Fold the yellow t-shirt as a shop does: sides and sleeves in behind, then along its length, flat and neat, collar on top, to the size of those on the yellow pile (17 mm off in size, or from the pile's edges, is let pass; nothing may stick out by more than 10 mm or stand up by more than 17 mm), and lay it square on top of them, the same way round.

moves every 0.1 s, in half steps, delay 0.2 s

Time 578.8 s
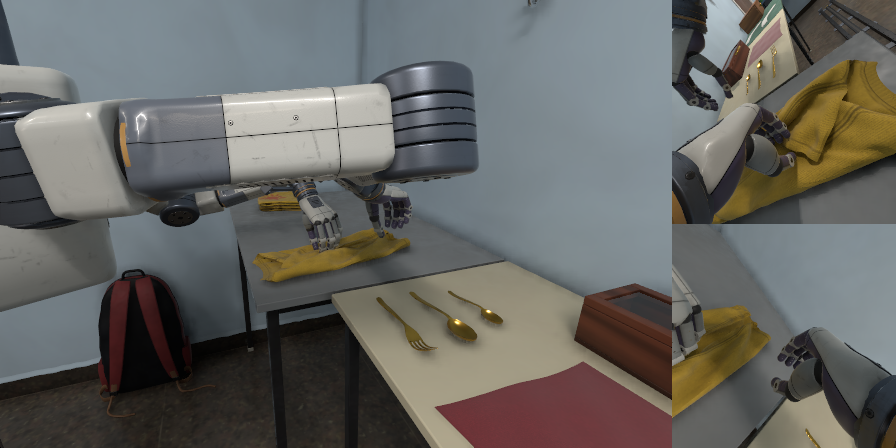C518 R531569437519596520556472578027t515526624i521568625m504568625r487568622l472571609e521509328 L491589457511599496446509583024t515472624i521433625m504433626r487433621l472431609e398561465

hold
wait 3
Lt500495500i500504500m500506499r500504500l500505500
L499500502
Lr500504500l500505500
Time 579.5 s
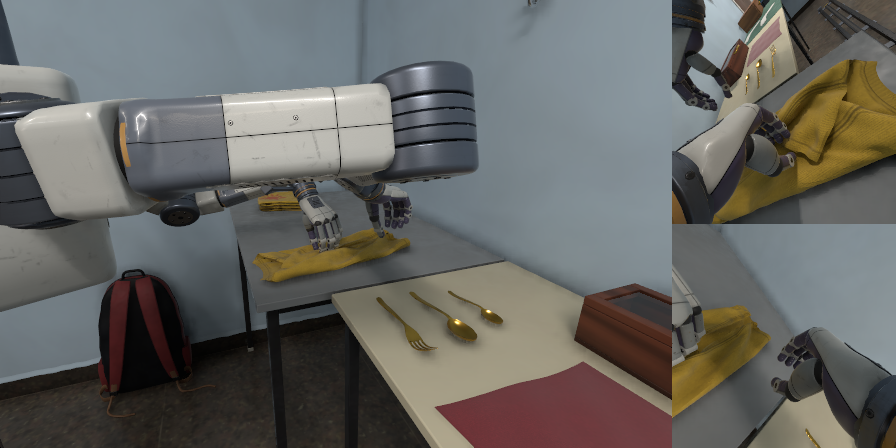C518 R531569437519596520556472578027t515526624i521568625m504568625r487568622l472571609e521509328 L491589457511599497446509583022t515472624i521434625m504434626r487434621l472432609e398561465

L498500503t500496500i500504500m500505500r500504500l500505500
Lt500496500i500504500r500504500
L499500502i500504500m500504500r500504500l500505500
L499500502t500496500i500504500m500505500r500504500l500505500
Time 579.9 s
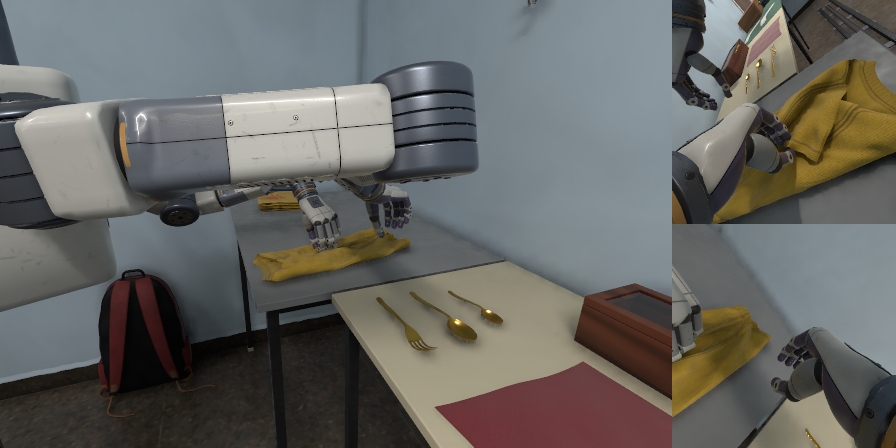C518 R531569437519596520556472578027t515526624i521568625m504568625r487568622l472571609e521509328 L490589457511599497446508583011t515466624i521439625m504441625r487440621l472439609e398561465

Lt500496500i500504500r500504500
L499500502t500496500i500505500m500505500r500504500l500505500
L500500503t500496500i500505500m500505500r500504500l500505500
L500500503t500496500i500505500m500505500r500504500l500505500
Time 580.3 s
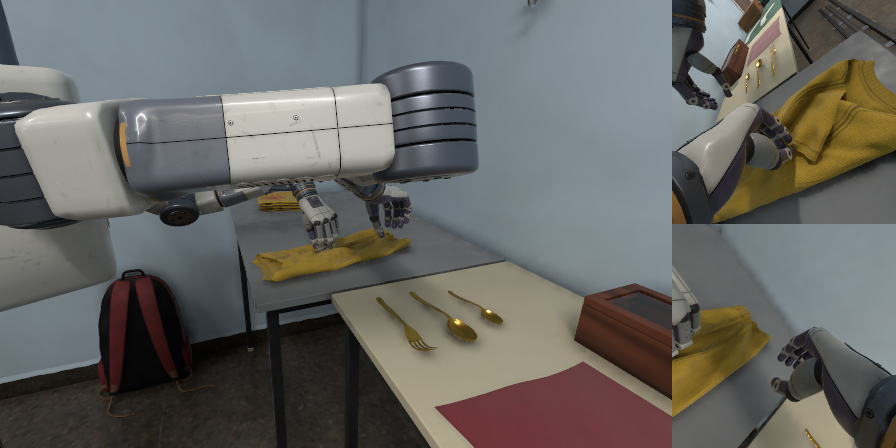C518 R531569437519596520556472578027t515526624i521568625m504568625r487568622l472571609e521509328 L490589458511599497446509583003t515462624i521443625m504446625r487444621l472444609e398561465

Lt500496500i500506500m500505500r500505500l500505500
Lt500494500i500506499m500504500r500505500
Li500507498r500505500
Lt500493499
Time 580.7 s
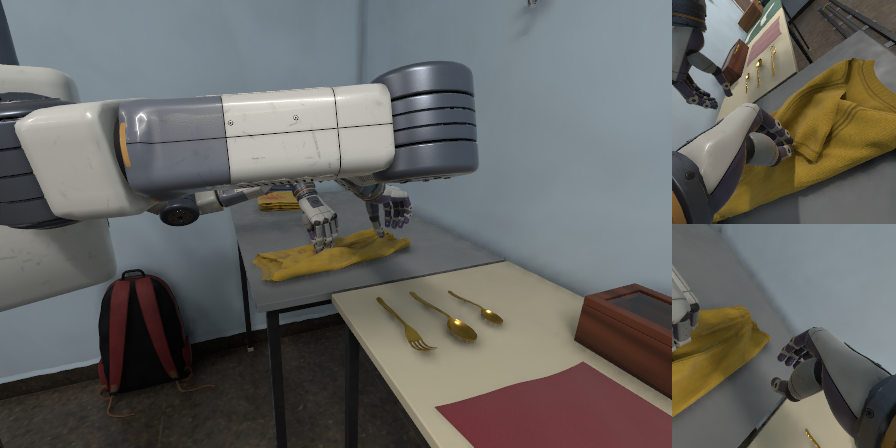C518 R531569437519596520556472578027t515526624i521568625m504568625r487568622l472571609e521509328 L490589458511599497446509583000t515460625i521447626m504452626r487450621l472450609e398560465

Lt502486495i499509497m501504498
Lt503475489i498515494m501507496
Lt504465484i497521491m501509495
hold
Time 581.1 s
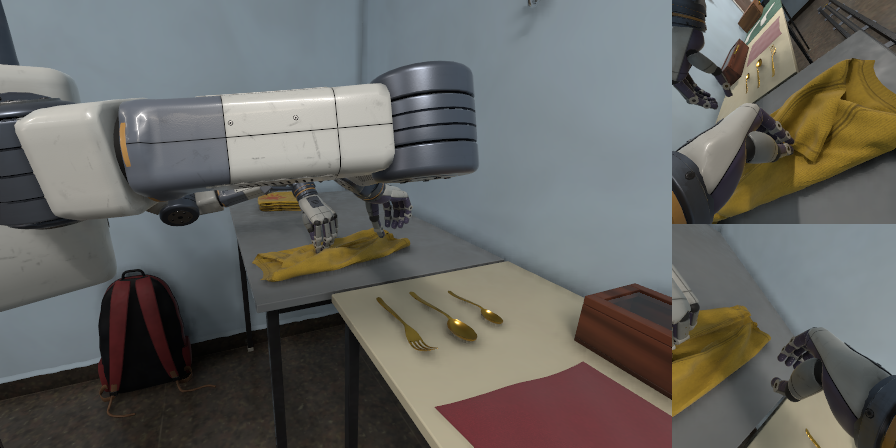C518 R531569437519596520556472578027t515526624i521568625m504568625r487568622l472571609e521509328 L490589458511599497446509583000t515458625i522448626m504453626r487453621l472451609e398560465

hold
L497498500497500498500t505473486
L495494504494500498500
L495492506492500497500
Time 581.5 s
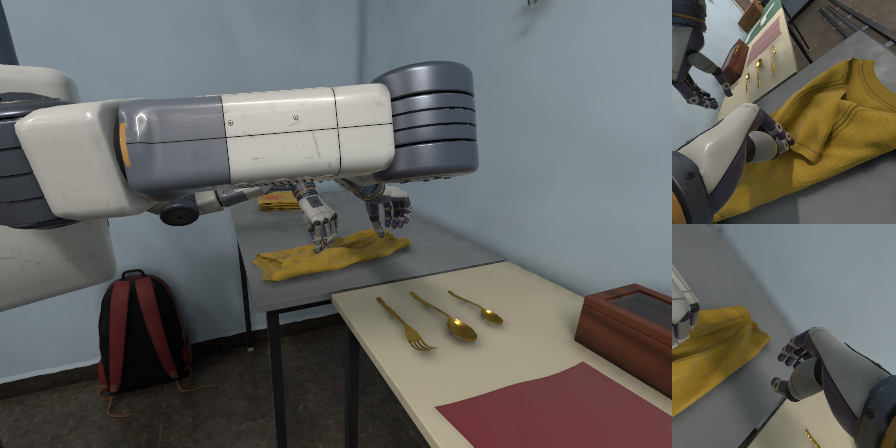C518 R531569437519596520556472578027t515526624i521568625m504568625r487568622l472571609e521509328 L490589458511599497446509583000t513452624i522449626m502454625r487453621l472451609e398560465

L494490508492500494500
L492490507492500494500
L494490505494500495500
L496492505494500495500
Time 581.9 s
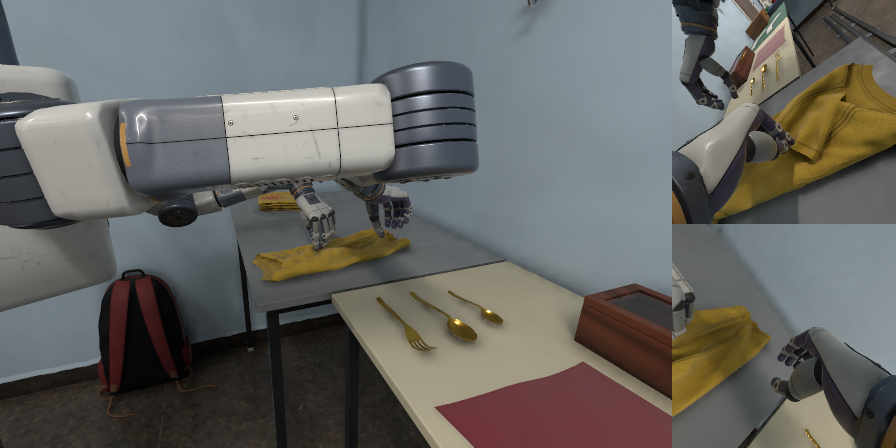C518 R531569437519596521556472578027t515526624i521568625m504568625r487568622l472571609e521509328 L489587459514599491446515583000t513451623i522449626m502453625r487453621l472451609e396561466

L496494505494500498500
L498498503496500499500
hold
hold
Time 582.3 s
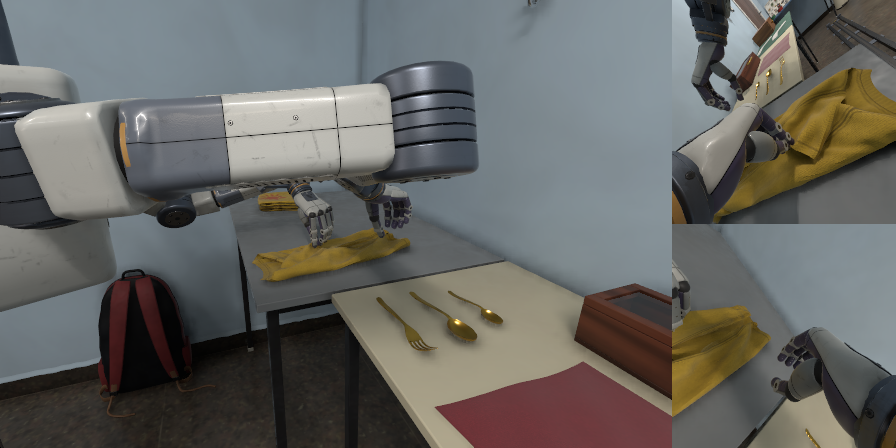C518 R531569437519596520556472578027t515526624i521568625m504568625r487568622l472571609e521509328 L488586460517598486447521582000t513451623i522449626m502453625r487453621l472451609e395562466

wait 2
L498500503498500499500
L495500506497500498500
L492502507497498498500
L492502507495498496500
